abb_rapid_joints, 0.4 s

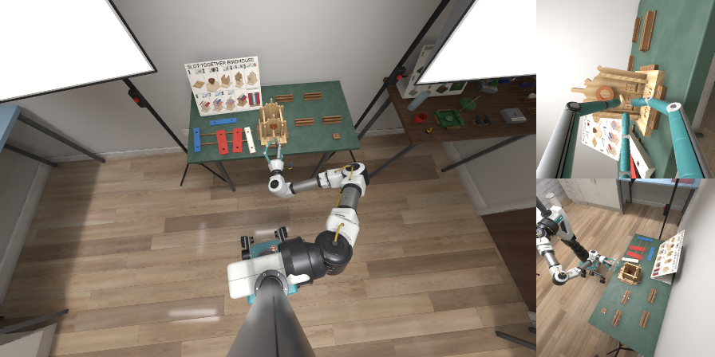R joints 70 45 -116 115 -29 -90 -41, 658 -176 80, 98 -17 -14, -7 36 -93, 23, tips 0 -18 199, 16 9 199, -16 9 199. Torso joints 298. Base. Camera 99 -19 997, 35 -7 -93, -21 -98 0
MoveAbsJ [70.3,44.7,-116.5,115.0,-29.4,-90.4,-41.0], vmax, fine, tool0;
g_MoveTo 23.4;
Set_thumb [0.0,-17.9,199.2];
Set_index [15.8,9.2,199.2];
Set_middle [-15.7,9.2,199.4];
Set_torso [298.2];
Set_base [0.0,0.0,0.0];

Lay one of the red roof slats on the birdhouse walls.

MoveAbsJ [75.9,49.1,-111.3,130.1,-4.4,-89.3,-50.3], vmax, fine, tool0;
g_MoveTo 22.9;
Set_thumb [0.0,-17.8,199.2];
Set_index [15.7,9.3,199.2];
Set_middle [-15.7,9.3,199.4];
Set_base [-0.1,0.0,0.0];
